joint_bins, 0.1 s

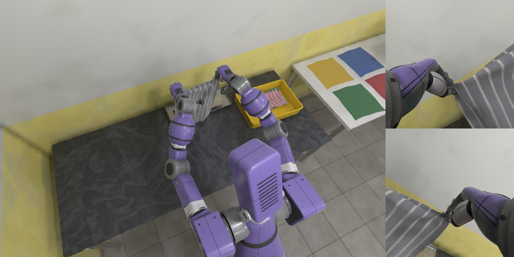R joints 105 24 -45 67 32 -67 28, 752 -177 426, 47 0 -88, 88 1 47, 0, tips 15 43 123, 21 56 126, 4 54 125, -12 49 122. L joints 100 7 -37 66 14 -72 32, 749 66 408, 47 -1 -88, -88 -1 -47, 0, tips 16 -39 125, 22 -52 126, 4 -48 126, -13 -47 122. Torso joints 463. Base. Camera 49 266 1308, 45 -19 -87, -38 -92 0

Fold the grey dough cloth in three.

128 128 128 128 128 128 128 0 128 128 128 128 128 128 128 128 128 128 128 128 128 128 128 128 128 128 128 0 128 128 128 128 128 128 128 128 128 128 128 128 128 128 128 128
